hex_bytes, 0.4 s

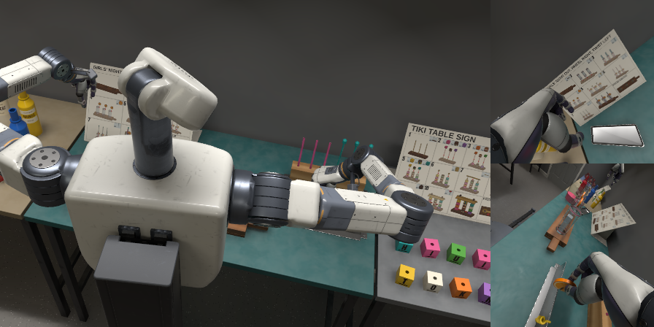R 321 1134 992, 1 100 0, -94 0 33, 0, tips 15 39 124, 17 56 125, 6 44 67, -10 40 59, -21 40 54. L -438 967 1222, 0 100 0, -24 0 -97, 27, tips 15 -18 124, 15 -76 126, 7 -44 74, -10 -40 66, -21 -39 59. Base. Camera 1281, 5 71 70, 100 -7 0

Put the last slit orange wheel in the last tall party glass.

8C49F66FC807815BB6FFF8008008008008008008018017EF8008008007FE8037F3800800800800800800B86800800800800800800800800800800800800800800800800800800
